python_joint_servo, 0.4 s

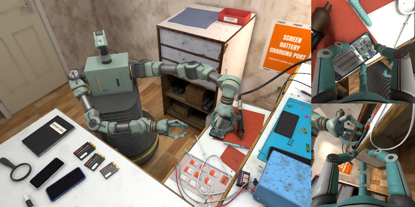R joints 66 -16 -76 68 -145 11 19, 501 408 -2, 26 97 0, 0 0 -100, 31, tips 0 -23 146, 20 12 147, -20 12 146. L joints 115 57 -108 40 -105 112 -91, 557 574 29, 25 -20 -95, 74 -59 32, 70, tips 0 38 146, 39 -23 147, -39 -22 147. Torso joints 42. Camera 1250 248 891, -74 2 -67, 10 99 -8
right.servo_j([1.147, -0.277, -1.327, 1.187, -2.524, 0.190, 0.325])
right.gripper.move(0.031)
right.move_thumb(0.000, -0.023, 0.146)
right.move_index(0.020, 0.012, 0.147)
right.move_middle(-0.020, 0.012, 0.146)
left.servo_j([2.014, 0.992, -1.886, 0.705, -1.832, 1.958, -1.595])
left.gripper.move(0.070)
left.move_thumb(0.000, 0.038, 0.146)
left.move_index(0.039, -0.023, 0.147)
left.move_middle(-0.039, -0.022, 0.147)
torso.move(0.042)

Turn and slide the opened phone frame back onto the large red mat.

right.servo_j([1.148, -0.278, -1.328, 1.185, -2.522, 0.189, 0.325])
right.move_middle(-0.020, 0.011, 0.146)
left.servo_j([2.002, 0.964, -1.904, 0.632, -1.818, 1.999, -1.745])
left.gripper.move(0.055)
left.move_thumb(0.000, 0.039, 0.146)
left.move_index(-0.007, -0.014, 0.129)
left.move_middle(0.009, -0.016, 0.128)
